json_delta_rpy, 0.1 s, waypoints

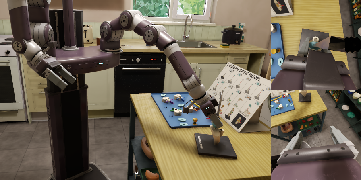R 300 -164 303, 58 53 -62, 74 -65 13, 94. L 662 372 132, 43 45 -78, 72 -70 -1, 43. Base. Camera 1156 -496 627, -73 58 -36, 61 79 4

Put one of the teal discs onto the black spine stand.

{"right": {"position": {"x": -0.1, "y": -0.1, "z": 0.0}, "rotation": {"roll": 0.0, "pitch": -0.1, "yaw": 0.0}}, "left": {"position": {"x": -0.4, "y": -0.1, "z": -14.5}, "rotation": {"roll": 0.1, "pitch": 0.0, "yaw": 0.0}, "grip": 0.63}, "base": {"forward": -0.1, "left": 0.1, "turn_left": 0.0}}
